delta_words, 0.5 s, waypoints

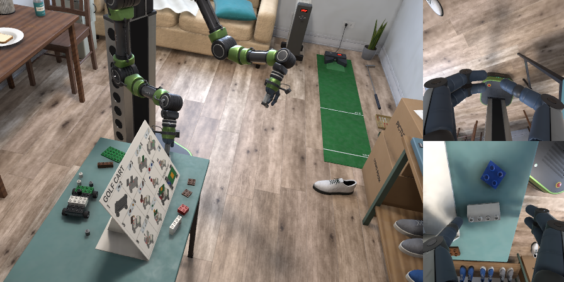R -80 1104 1200, 0 100 0, 2 0 100, 110, tips 0 -64 145, 12 63 147, -12 63 147. L 372 981 1452, 0 100 0, -58 0 -82, 20, tips 0 19 129, 12 -18 131, -12 -18 131. Base. Camera 1142, 7 64 76, 99 -10 0

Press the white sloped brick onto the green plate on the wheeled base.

R down 19 tipaway 0 close 1t500500500i500500500m500500500 L right 0 open 1t500500500i500500500m500500500
